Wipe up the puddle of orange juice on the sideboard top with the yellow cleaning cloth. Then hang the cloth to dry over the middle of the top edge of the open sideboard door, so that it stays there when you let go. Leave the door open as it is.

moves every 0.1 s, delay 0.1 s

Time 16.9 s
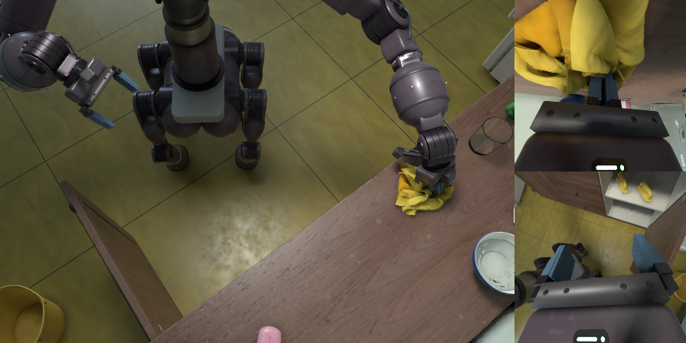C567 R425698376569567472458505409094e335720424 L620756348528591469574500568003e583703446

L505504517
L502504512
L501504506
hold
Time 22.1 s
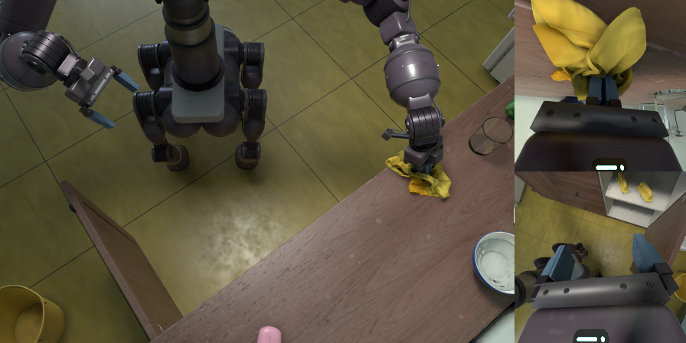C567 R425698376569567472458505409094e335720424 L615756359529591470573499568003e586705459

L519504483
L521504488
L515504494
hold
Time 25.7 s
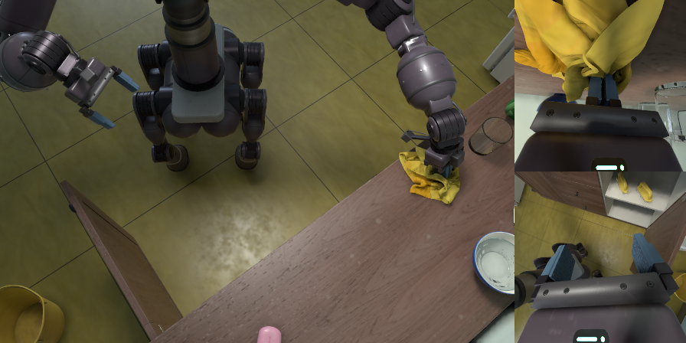C567 R425698376569567472458505409094e335720424 L628756360528591469574500567003e587702457

L491504517
L480504520
L473505518
L473505512
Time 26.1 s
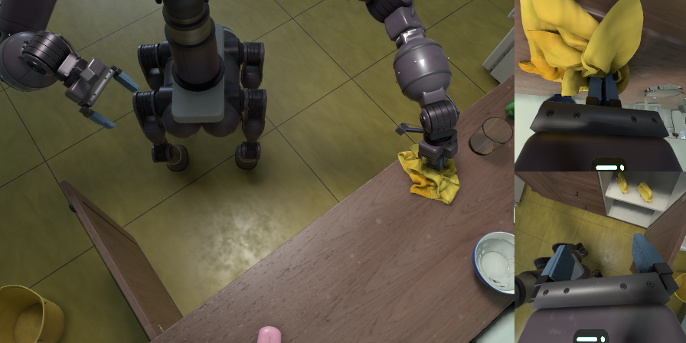C567 R425698376569567472458505409094e335720424 L621756367529590469574500568003e588703466

L479505505
L489505497
L499505490
L511505483
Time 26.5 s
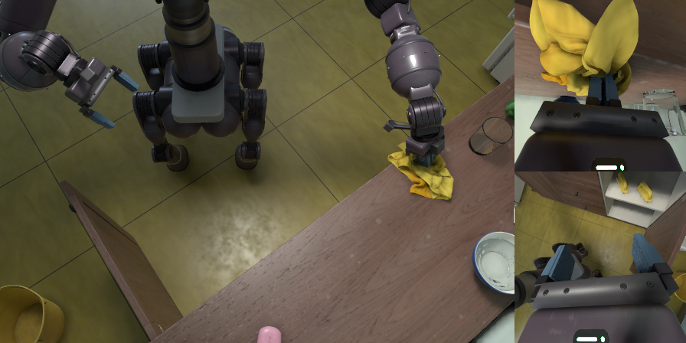C567 R425698376569567472458505409094e335720424 L616756367529590469573500568003e587704467

L521505480
L527504483
L525504487
L514504489
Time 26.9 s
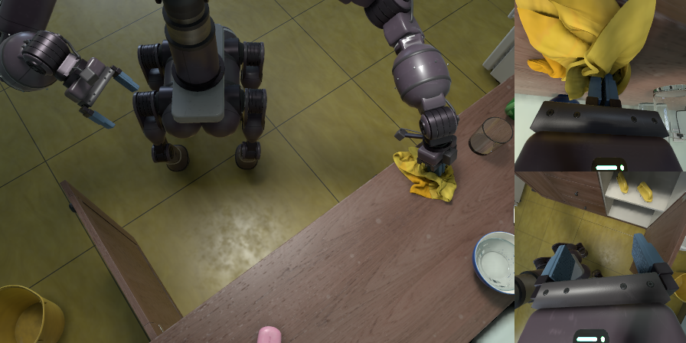C567 R425698376569567472458505409094e335720424 L625756360528591469574500568003e586703457

L502504490
L498504493
hold
hold
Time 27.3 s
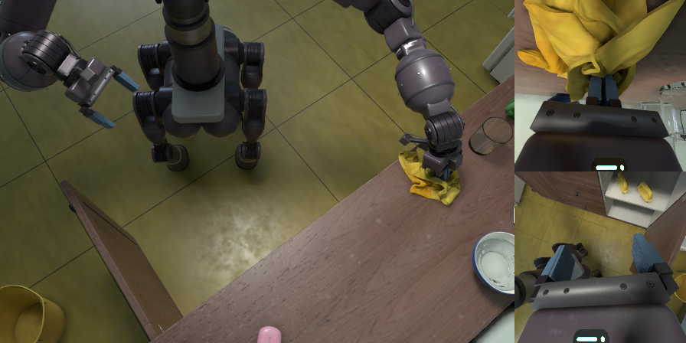C567 R425698376569567472458505409094e335720424 L625756357529591469574500568003e586703454

hold
L498496498
L496486497
L495471496
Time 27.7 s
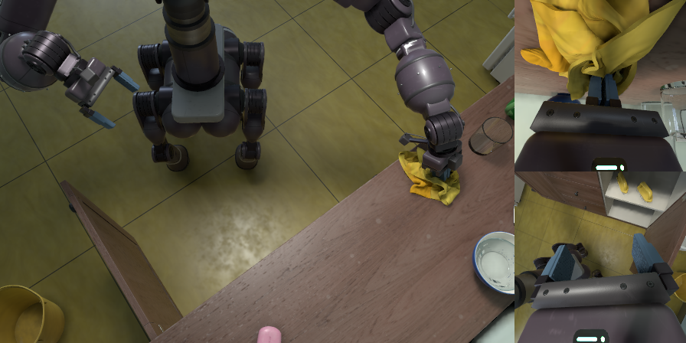C567 R425698376569567472458505409094e335720424 L625754357529591469574500568003e586703454

L493459495
L492452495
L492451494
L492449494499501500500
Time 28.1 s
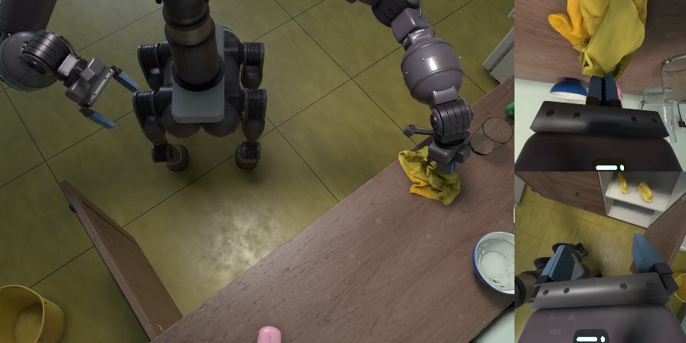C567 R425698376569567472458505409094e335720424 L621735355529591469574500568003e590696455

L492448494
L492448494499502499500
L493448493499503499500
L494449494499503499500
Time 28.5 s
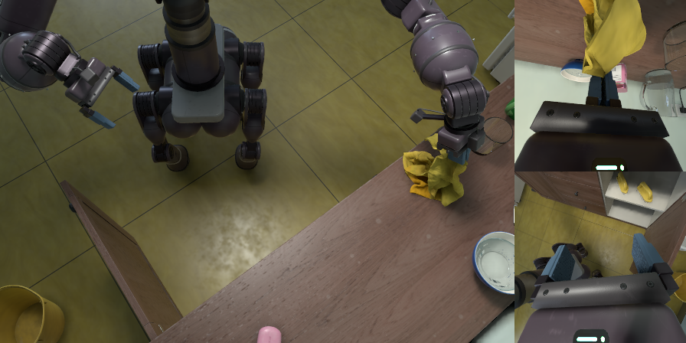C567 R425698376569567472458505409094e335720424 L618712353529590467576500565003e593687454

L494449494499503499500
L495452494499504499500
L496457494499504499500
L497467496499503499500
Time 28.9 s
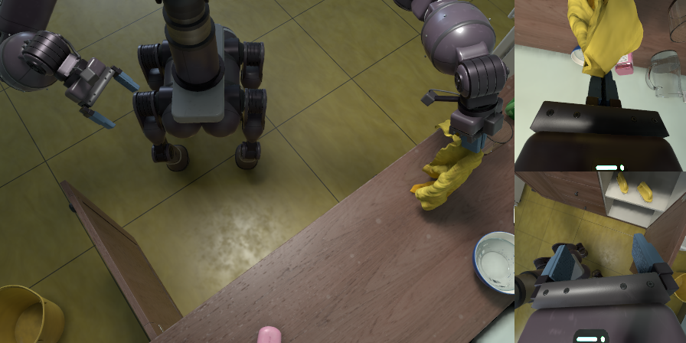C567 R425698376569567472458505409094e335720424 L616692351529589464579500561003e595678450

L498477497
L499489499
L500497499
L500501500
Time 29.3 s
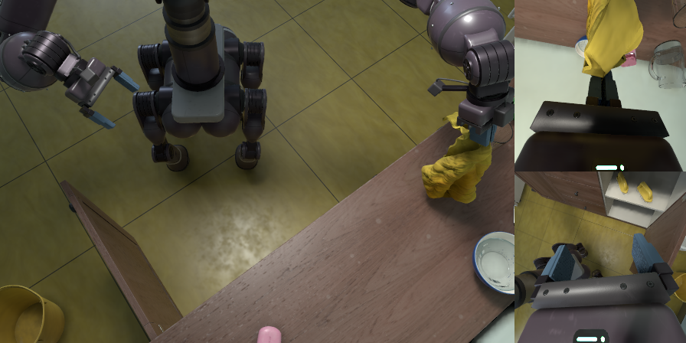C567 R425698376569567472458505409094e335720424 L615686350529588463580500560003e596676449

hold
hold
hold
hold
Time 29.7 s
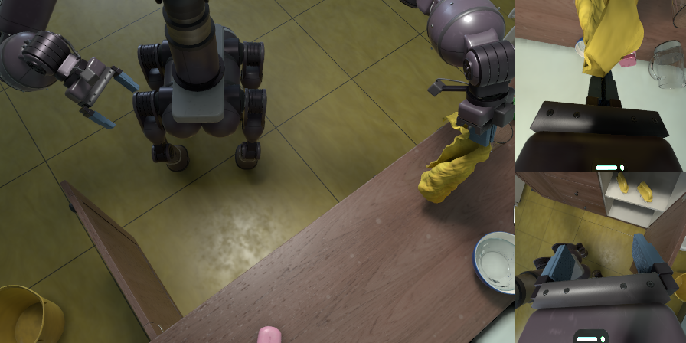C567 R425698376569567472458505409094e335720424 L615686350529588463580500560003e596676449

hold
hold
hold
hold
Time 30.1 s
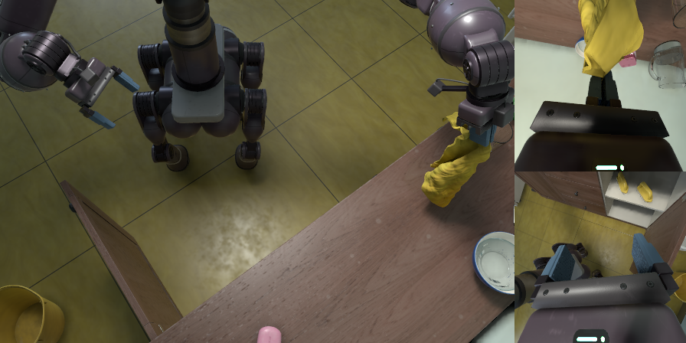C567 R425698376569567472458505409094e335720424 L615686350529588463580500560003e596676449

hold
hold
hold
hold
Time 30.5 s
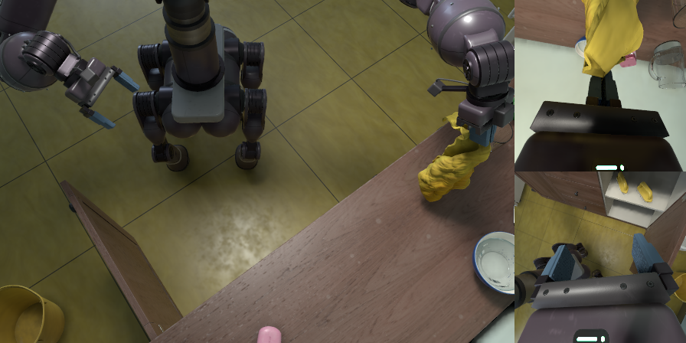C567 R425698376569567472458505409094e335720424 L615686350529588463580500560003e596676449

hold
hold
hold
hold
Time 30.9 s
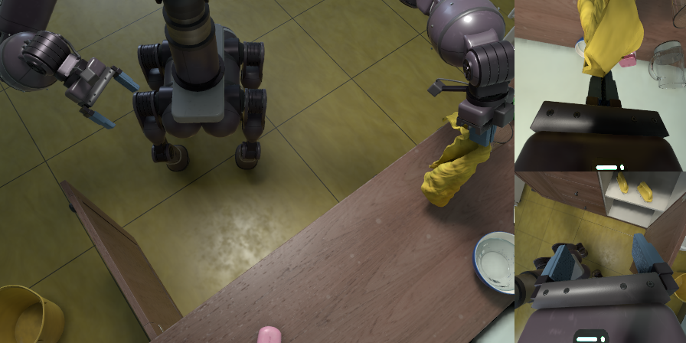C567 R425698376569567472458505409094e335720424 L615686350529588463580500560003e596676449

hold
hold
hold
hold
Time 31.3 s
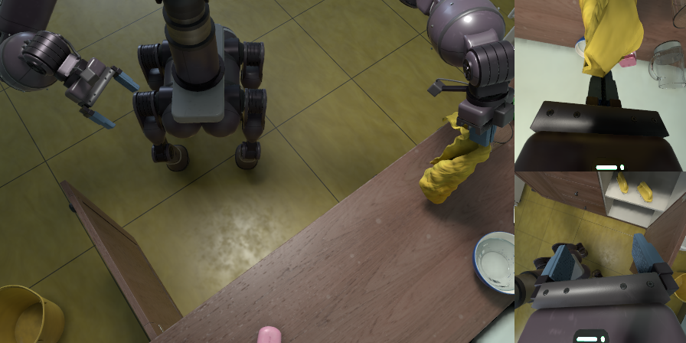C567 R425698376569567472458505409094e335720424 L615686350529588463580500560003e596676449

hold
hold
hold
hold
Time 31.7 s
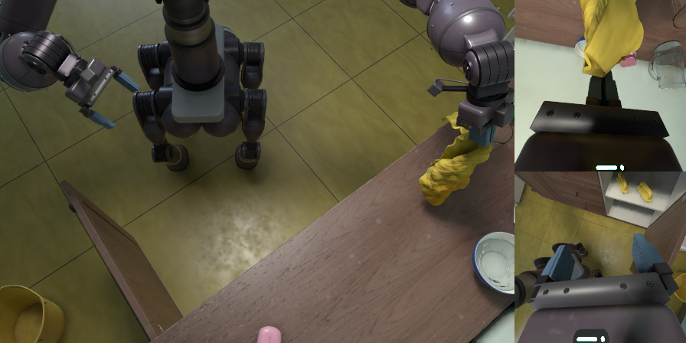C567 R425698376569567472458505409094e335720424 L615686350529588463580500560003e596676449

hold
hold
hold
hold
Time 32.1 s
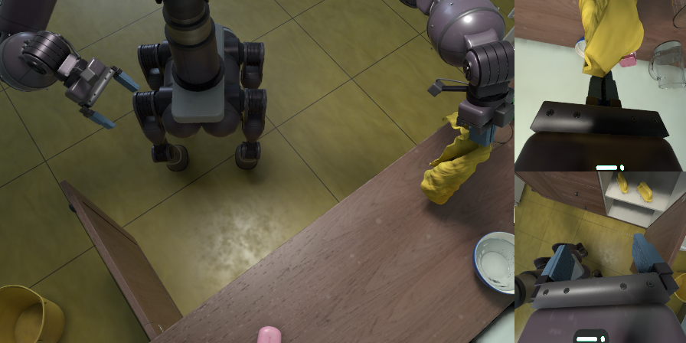C567 R425698376569567472458505409094e335720424 L615686350529588463580500560003e596676449

hold
hold
hold
hold
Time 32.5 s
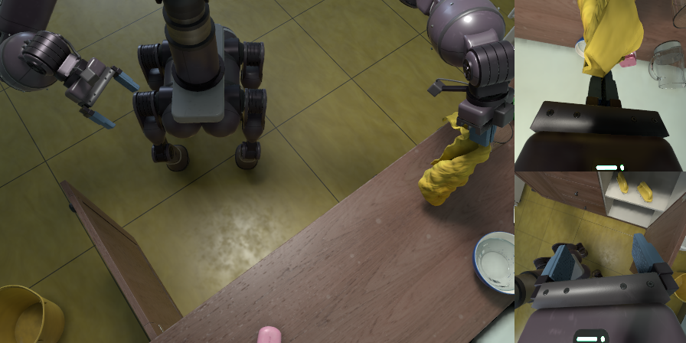C567 R425698376569567472458505409094e335720424 L615686350529588463580500560003e596676449

hold
hold
hold
hold
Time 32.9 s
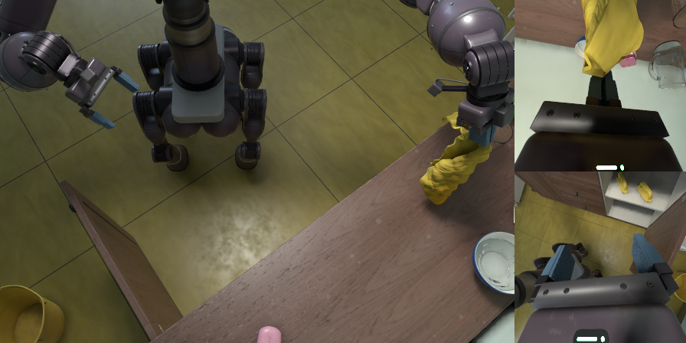C567 R425698376569567472458505409094e335720424 L615686350529588463580500560003e596676449

hold
hold
hold
hold
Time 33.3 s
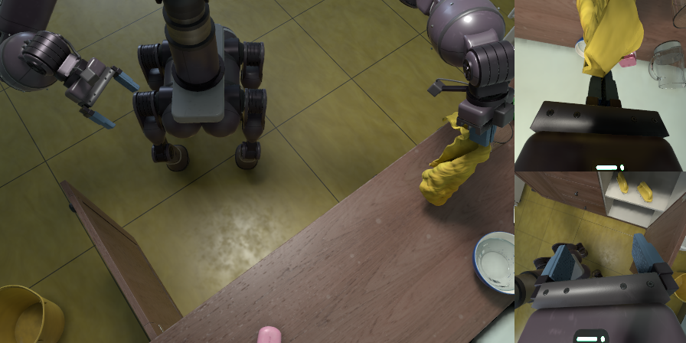C567 R425698376569567472458505409094e335720424 L615686350529588463580500560003e596676449

hold
hold
hold
hold
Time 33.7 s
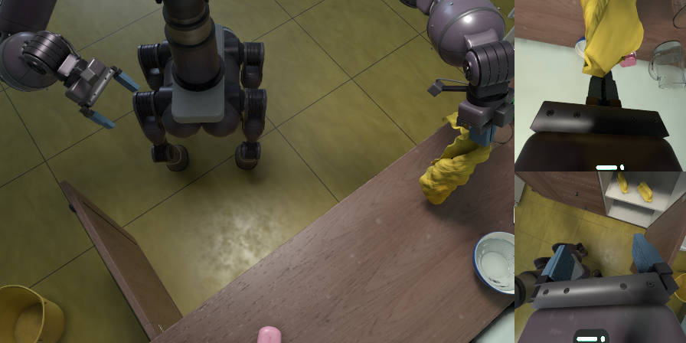C567 R425698376569567472458505409094e335720424 L615686350529588463580500560003e596676449

hold
R496503501500501500500 L492502495500501500500
R492507503 L482504489500503500500
R489509503500502500500 L470504482500505500500
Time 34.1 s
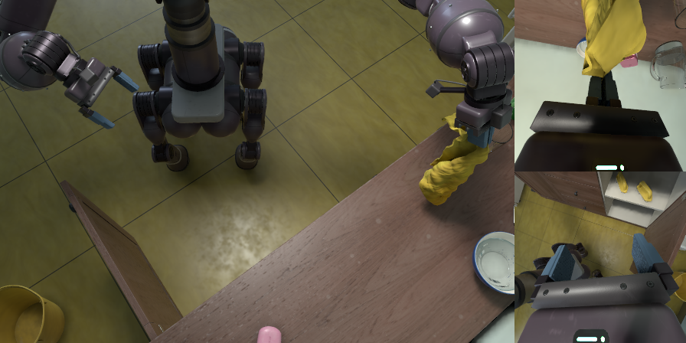C567 R424699377569567471457505410094e333721427 L612687348528588462581500559003e595677447

R490509503 L461502478500507500500
R491508503500502500500 L455502475500508500500
R490509503500502500500 L452502473499509500500
R489509503500502500500 L451502474499509500500
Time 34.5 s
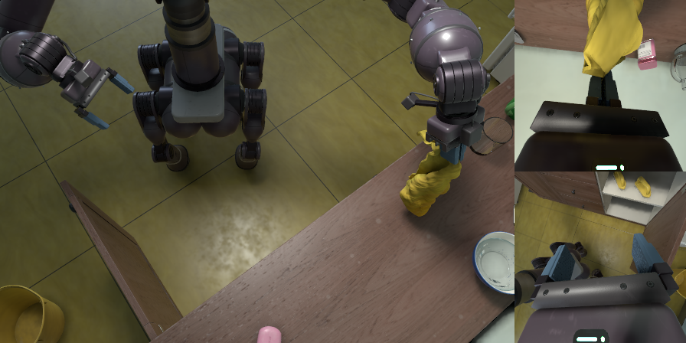C567 R420703378568567469455505411094e330722433 L594687338524588459587499549003e591680438

R490508504 L450502475499509500500
R491508504500502500500 L450501475498510500500e486505475
R491509503 L450501476498510500500
R490509503500502500500 L450500478498510500500
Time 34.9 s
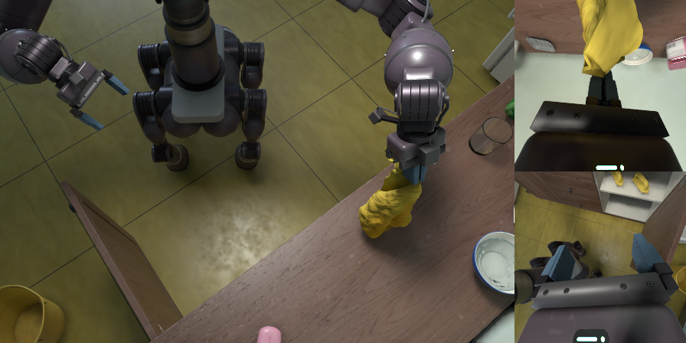C567 R415707380567567468453505412094e327722440 L572688328518587454593500537003e585683427

R490509504500502500500 L449501478498510501500
R490508504500502500500 L448501478498510500500
R490509504 L448500479497510500500
R490509504500502500500 L448499480497511500500
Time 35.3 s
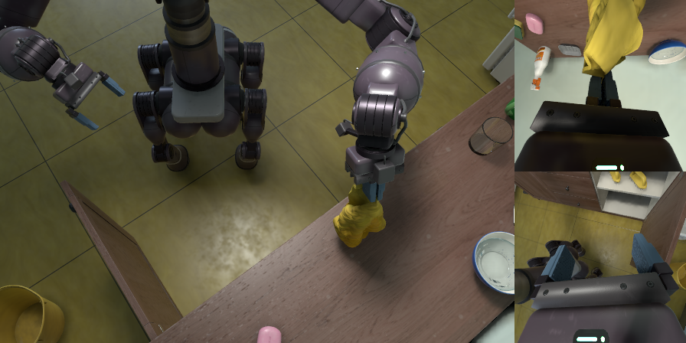C567 R411710381566567466450505413094e325723447 L550688319511586449597501523003e576686416

R491509504500502500500 L448500481496511500500
R491508504500502500500 L447500482496511500500
R490508504500502500500 L447500483496511500500
R490509504500502500500 L447499484496510500500
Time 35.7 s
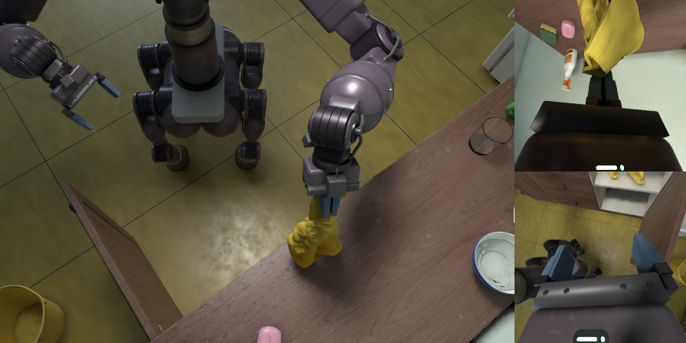C567 R407714383565567464448505415094e323723454 L528687311503583444600501507003e566688406

R491509504 L447499485496510500500
R491508504500502500500 L446500485496511500500
R492508504 L446501486496511500500
R495505503 L446501488496510501500
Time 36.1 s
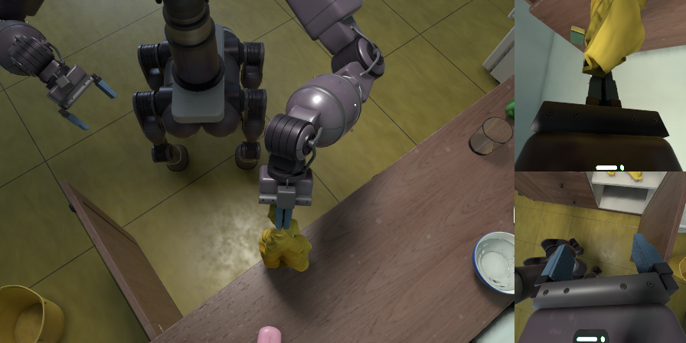C567 R403718385564567462446505416094e321723461 L505687306494579439600501492003e554689398

L446500489496510501500e473499482
L445501489497510501500
L445501490497510501500
L445502492496509501500
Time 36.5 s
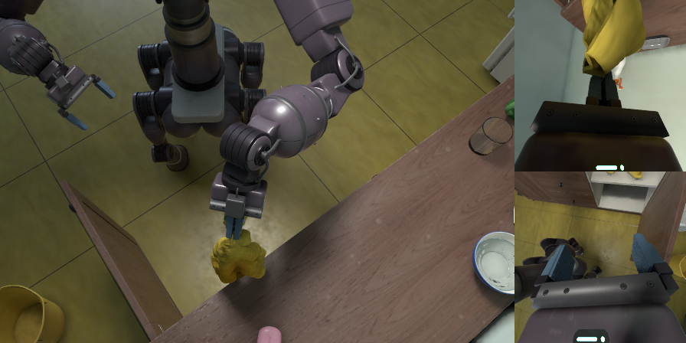C567 R403718385564567462446505416094e321723462 L481688301484576437597501477003e542689391

R500500500 L445503493496509501500
L445503494497509501500
L445503495497509501500
L445502496496509502500
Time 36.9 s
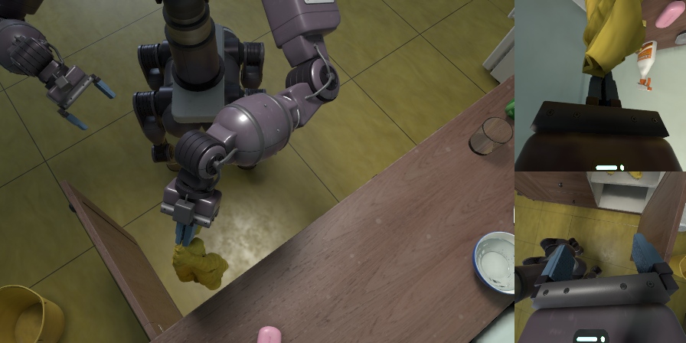C567 R403718385564567462446505416094e321723462 L458689299475573436594501465003e527689386

L445503496497509502500
L445504497497509501500
L444504497497508501500
L445504498497508502500e464492495
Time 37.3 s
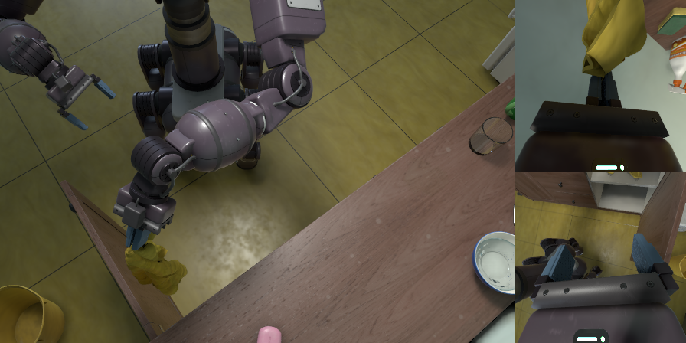C567 R403718385564567462446505416094e321723462 L434691298466570437588501453003e511688383

L445503498497509502500
L445504498497509502500
L445504498497508502500
L445503497497508502500
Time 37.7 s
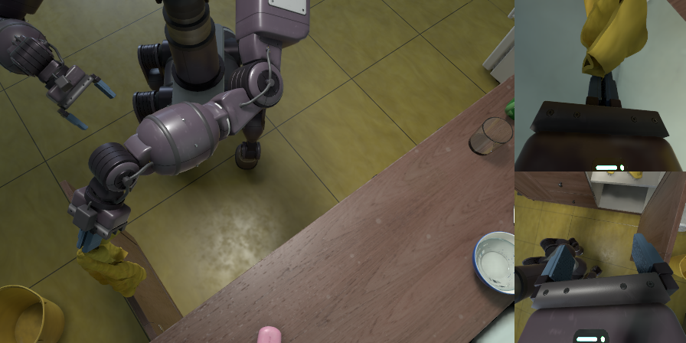C567 R403718385564567462446505416094e321723462 L410692297456566439582501442003e494684382

L446503497497508502500
L448503498497508501500
L454503498497507501500
L465502499498505501500
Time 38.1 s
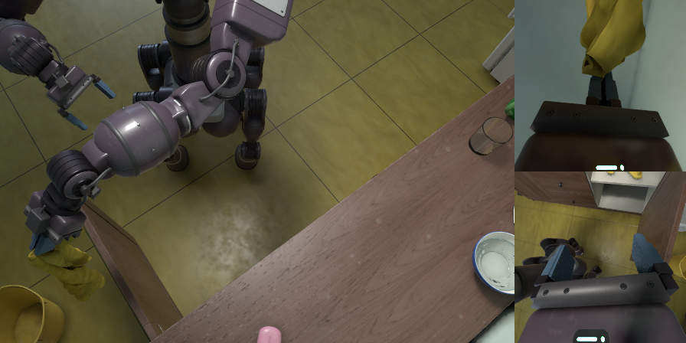C567 R403718385564567462446505416094e321723462 L388694297448563442574500433003e474675384

L477501499498503501500
L489500499499502501500
hold
hold
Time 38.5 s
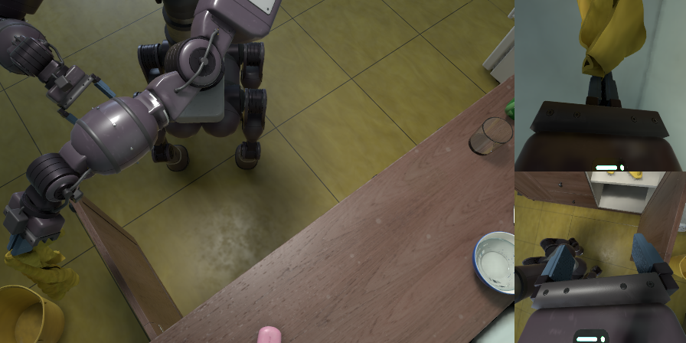C567 R403718385564567462446505416094e321723462 L382694297445562443572500430003e466671386

hold
hold
L500500500
hold
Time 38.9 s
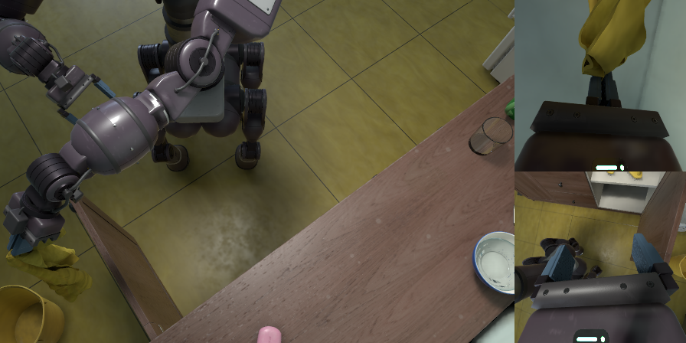C567 R403718385564567462446505416094e321723462 L382694297445562443572500431003e467671386

hold
hold
hold
hold
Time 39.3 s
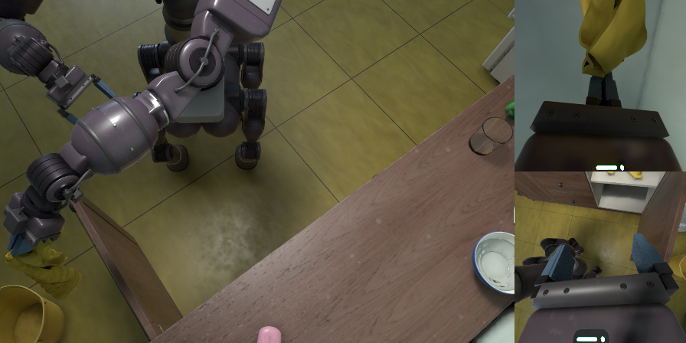C567 R403718385564567462446505416094e321723462 L382694297445562443572500431003e467671386

hold
hold
hold
hold
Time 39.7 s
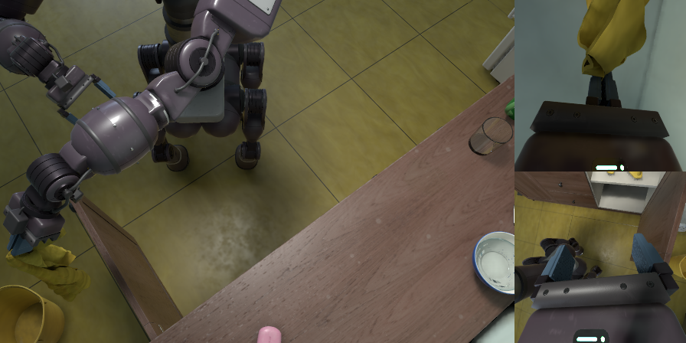C567 R403718385564567462446505416094e321723462 L382694297445562443572500431003e467671386

hold
hold
hold
hold
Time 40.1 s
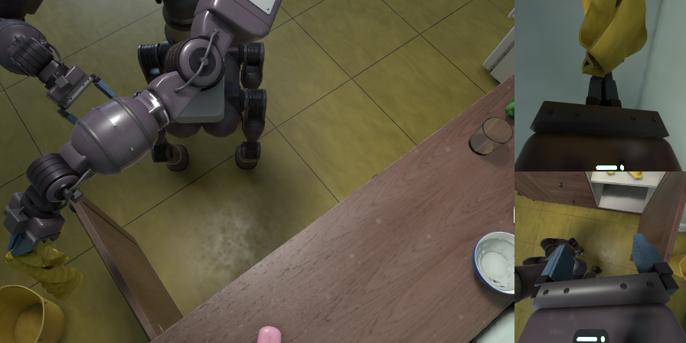C567 R403718385564567462446505416094e321723462 L382694297445562443572500431003e467671386

hold
hold
hold
hold
